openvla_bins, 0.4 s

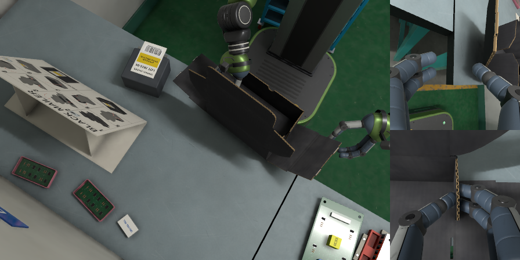R 68 -109 1048, -44 74 52, -78 -59 18, 0, tips 0 -5 144, 12 10 146, -12 8 146. L 415 43 984, -75 46 48, -66 -63 -41, 48, tips 0 33 146, 12 -32 146, -12 -33 147. Base. Camera 1812, 1 -32 -95

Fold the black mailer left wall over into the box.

128 128 128 128 128 128 0 128 128 128 128 128 128 128 128 128 96 101 115 142 161 156 104 128 129 128 128 128 128 128 128 128 128 128 128
